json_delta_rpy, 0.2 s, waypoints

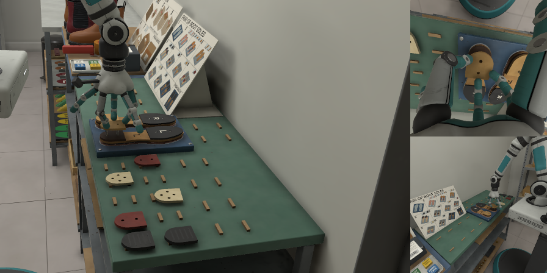R 408 38 87, 0 0 -100, 61 79 0, 47, tips 0 -31 148, 112 -36 129, 19 25 148, -19 25 148, -112 -37 129. Base. Camera 393 -1233 641, 19 89 -42, 98 -18 8

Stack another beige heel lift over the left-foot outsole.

{"arm": {"position": {"x": -0.4, "y": -1.0, "z": -4.7}, "rotation": {"roll": 0.0, "pitch": 0.4, "yaw": 0.0}, "grip": 0.20, "thumb": {"thumb_x": 0.0, "thumb_y": 17.1, "thumb_z": -7.6}, "index": {"index_x": -0.2, "index_y": 0.0, "index_z": 0.2}, "middle": {"middle_x": -13.9, "middle_y": -14.9, "middle_z": -9.0}, "ring": {"ring_x": 14.1, "ring_y": -13.0, "ring_z": -8.7}, "little": {"little_x": -1.0, "little_y": 0.0, "little_z": 0.0}}, "base": {"forward": -0.3, "left": -0.5, "turn_left": 0.0}}
